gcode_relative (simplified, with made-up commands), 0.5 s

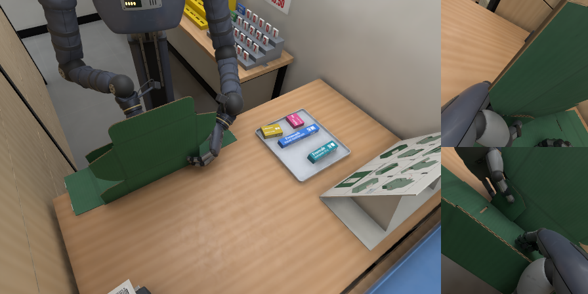R 425 -55 8, 14 4 -99, 94 31 15, 96, tips 16 -8 123, 21 106 124, 4 106 125, -13 107 122, -28 103 103. L 515 50 50, 1 -94 -35, -96 -10 26, 6, tips 15 -42 119, 20 -61 122, 4 -65 123, -13 -67 122, -27 -68 109. Base. Camera 1011 -14 734, -58 20 -79, 28 96 4

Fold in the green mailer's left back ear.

T1 G91 G1 X0.0 Y0.0 Z0.0 A0.0 B0.0 C0.0 S82.8
T1 M100 (middle) 1.3 0.5 1.0
T2 G91 G1 X7.3 Y-6.9 Z0.3 A-0.7 B-2.8 C-0.7 S0.0
T2 M100 (thumb) -0.1 -0.6 1.2
T2 M100 (index) 0.1 1.5 0.8
T2 M100 (middle) -0.1 2.2 0.0
T2 M100 (ring) 0.3 1.2 -0.6
T2 M100 (little) 0.1 4.4 0.0
